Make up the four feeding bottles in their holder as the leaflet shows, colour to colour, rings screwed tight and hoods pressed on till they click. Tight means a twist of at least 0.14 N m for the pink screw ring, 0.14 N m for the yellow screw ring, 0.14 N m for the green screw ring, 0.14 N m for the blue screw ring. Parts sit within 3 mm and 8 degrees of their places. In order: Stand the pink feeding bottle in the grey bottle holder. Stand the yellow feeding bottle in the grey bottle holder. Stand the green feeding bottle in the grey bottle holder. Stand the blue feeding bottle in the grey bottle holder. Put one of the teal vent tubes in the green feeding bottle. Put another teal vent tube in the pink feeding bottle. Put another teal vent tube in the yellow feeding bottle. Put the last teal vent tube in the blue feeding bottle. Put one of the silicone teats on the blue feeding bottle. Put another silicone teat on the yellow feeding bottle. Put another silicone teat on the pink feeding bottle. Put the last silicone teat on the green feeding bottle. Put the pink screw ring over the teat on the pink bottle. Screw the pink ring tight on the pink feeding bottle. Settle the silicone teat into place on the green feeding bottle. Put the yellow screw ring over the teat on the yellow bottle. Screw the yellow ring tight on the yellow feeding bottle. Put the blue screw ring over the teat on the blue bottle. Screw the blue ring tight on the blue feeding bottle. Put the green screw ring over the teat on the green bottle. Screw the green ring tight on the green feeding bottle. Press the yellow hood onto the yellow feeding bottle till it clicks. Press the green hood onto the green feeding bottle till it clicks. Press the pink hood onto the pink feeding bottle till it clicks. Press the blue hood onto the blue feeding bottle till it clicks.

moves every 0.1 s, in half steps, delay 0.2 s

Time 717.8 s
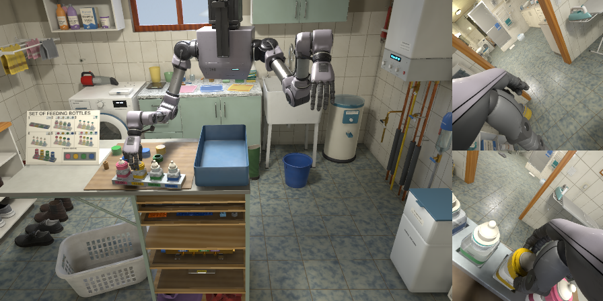C528 R390690573502600501463501407048t515514624i523577625m505577625r488542556l472539552e423661670 L578598518500600500519500598096t515512623i526395624m505394625r484394622l460398603e580615588

R501500498502604504500
R500500497502600504500
R500498497502578504500
R500498500502554504500
R500498500502542501500
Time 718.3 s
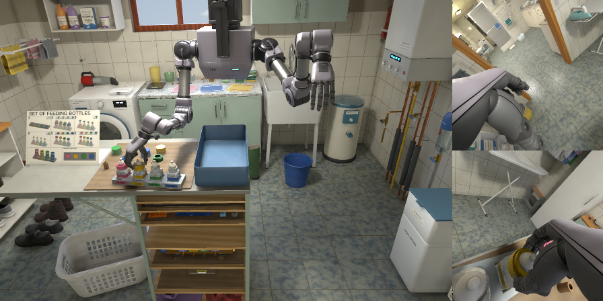C528 R390690572501600500405501468048t515514624i523577625m505577625r488543556l472540551e440660656 L579598517500600500519500598096t515512623i526395624m505394625r484394622l460398603e580615588

R498500499502538501500
R498500499502536501500
R500500500502538501500
R500498500500538500500
R498498499500538500500
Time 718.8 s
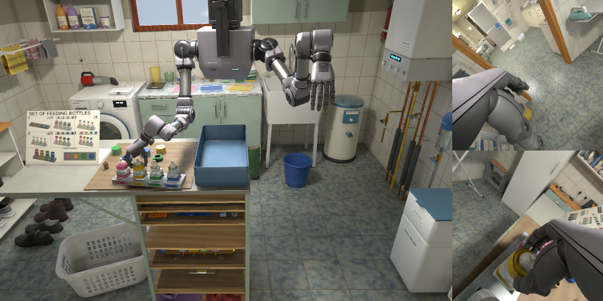C528 R390691572500600500400500500048t515514624i523577625m505577625r488543556l472540551e442657647 L579598518500600500519500598096t515512623i526395624m505394625r484394622l460398603e580615588

R498498499502536501500t504523496
R500498500502538501500
R500500500500538500500
R499500502500538500500
R498500499500536500500
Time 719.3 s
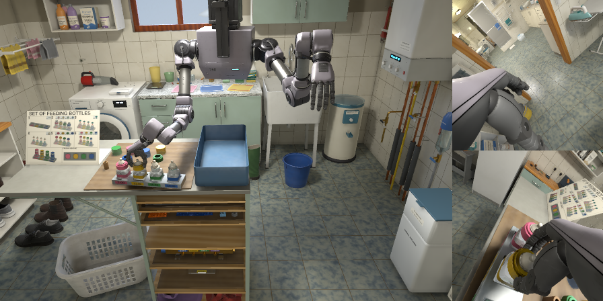C528 R390690572500600500407500537048t515514624i523577625m505577625r488543556l472540551e441653639 L578598518500600500519500598096t515512623i526395624m505394625r484394622l460398603e580615588

R500500500500536500500
R500500500500538500500t507523496
R500500500502536501500
R500500500500488500500
Rt512523496
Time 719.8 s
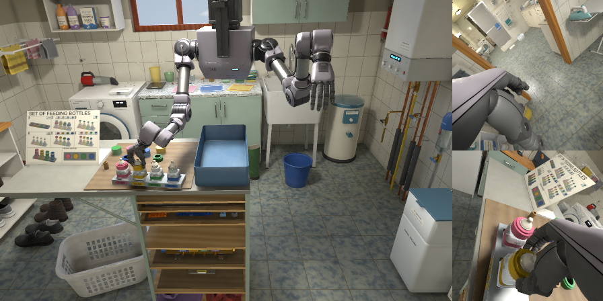C528 R390690572500600500422500562047t510515624i523576625m505577625r488543556l472540551e438648632 L578598517500600500519500598096t515512623i526395624m505394625r484394622l460398603e580615588

hold
hold
Rt505523496
hold
Rt503513499i499493500m500494499
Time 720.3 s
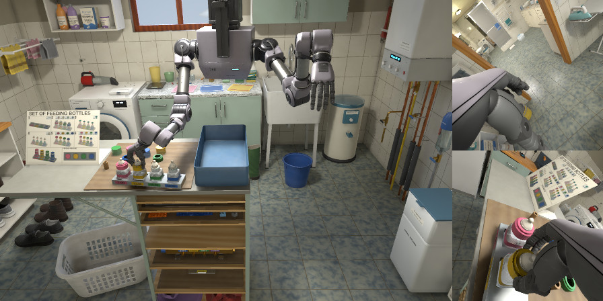C528 R390691572500600500416500555048t515514624i523577625m505576625r488543556l472540551e439650635 L578598518500600500519500598096t515512623i526395624m505394625r484394622l460398603e580615588

R500498500t501501500i500499500m500499500
R500496500t500499500i500501500m500501500
hold
R501498498500500500500t501500500i500501500m500501500
Rt501499500i500501500m500501500
R500500500t501496500i500504500m500504500
Rt500493500i501507500m500508500r500498504l500499504
